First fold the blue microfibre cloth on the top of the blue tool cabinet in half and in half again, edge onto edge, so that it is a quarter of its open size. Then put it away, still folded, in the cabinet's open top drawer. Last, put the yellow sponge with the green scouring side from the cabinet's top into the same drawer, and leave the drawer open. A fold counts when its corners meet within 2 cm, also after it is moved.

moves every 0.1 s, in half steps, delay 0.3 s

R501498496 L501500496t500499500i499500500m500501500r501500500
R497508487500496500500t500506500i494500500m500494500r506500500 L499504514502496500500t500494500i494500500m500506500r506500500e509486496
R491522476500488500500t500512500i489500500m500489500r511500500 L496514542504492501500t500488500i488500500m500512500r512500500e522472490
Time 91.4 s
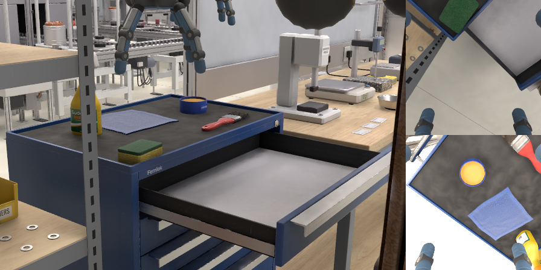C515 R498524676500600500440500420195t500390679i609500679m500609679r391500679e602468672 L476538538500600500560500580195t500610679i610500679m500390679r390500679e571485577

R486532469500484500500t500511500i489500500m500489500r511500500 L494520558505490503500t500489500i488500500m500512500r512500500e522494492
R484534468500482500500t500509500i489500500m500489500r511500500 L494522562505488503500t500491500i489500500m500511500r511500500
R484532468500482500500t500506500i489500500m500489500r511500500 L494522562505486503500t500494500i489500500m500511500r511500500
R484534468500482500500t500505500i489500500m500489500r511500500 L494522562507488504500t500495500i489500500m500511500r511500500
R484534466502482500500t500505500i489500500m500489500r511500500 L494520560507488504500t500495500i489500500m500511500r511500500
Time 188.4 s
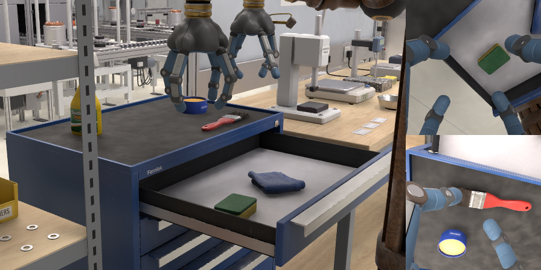C515 R534560641500600500407500463049t500466679i645500659m500535679r354500658e630473677 L497561552500600500551500586115t500567679i555500679m500433679r445500679e599504561

hold
hold
hold
hold
hold
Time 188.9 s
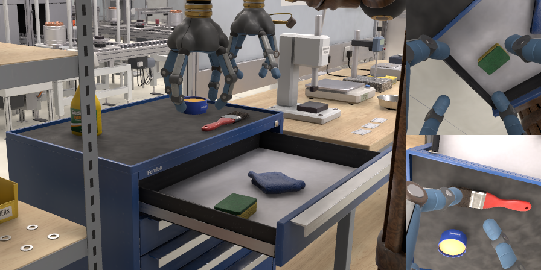C515 R535560641500600500407500463049t500466679i645500659m500535679r354500658e630473677 L497561552500600500551500586115t500567679i555500679m500433679r445500679e599504561

hold
hold
hold
hold
hold
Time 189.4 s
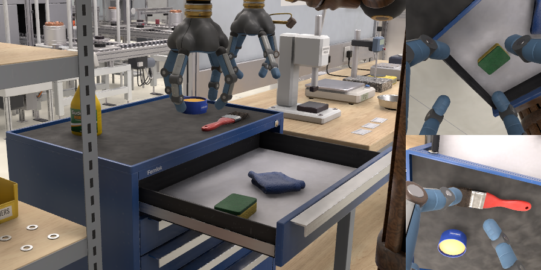C515 R535560641500600500407500463049t500466679i645500659m500535679r354500658e630473677 L497561552500600500551500586115t500567679i555500679m500433679r445500679e599504561

done
